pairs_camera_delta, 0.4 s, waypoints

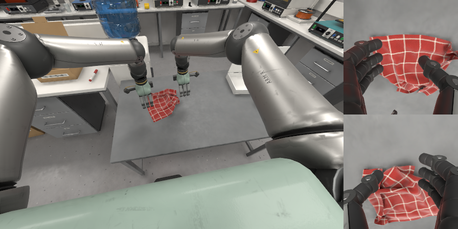R 76 -162 772, 10 55 83, 17 82 -55, 55, tips 0 -37 145, 23 36 147, 0 36 147, -23 36 147. L -152 -82 694, 0 56 83, -32 -79 52, 56, tips 0 37 145, 23 -36 146, 0 -36 146, -23 -36 147. Base. Head -10 55. Camera 1427, 0 -57 -82

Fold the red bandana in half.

R: position x=-7 y=+11 z=+29 rotation rx=+0.0 ry=+1.5 rz=-1.1 grip=+1 thumb thumb_x=+0 thumb_y=+0 thumb_z=+0 index index_x=+0 index_y=-1 index_z=+0 middle middle_x=+0 middle_y=+0 middle_z=+0 ring ring_x=+0 ring_y=-1 ring_z=+0 | L: position x=+26 y=+36 z=+15 rotation rx=-0.8 ry=-2.2 rz=-3.3 grip=+1 thumb thumb_x=+0 thumb_y=+1 thumb_z=+0 index index_x=+0 index_y=+0 index_z=+0 middle middle_x=+0 middle_y=+1 middle_z=+0 ring ring_x=+0 ring_y=+0 ring_z=+0 | base forward=+0 left=+0 turn_left=+0.0
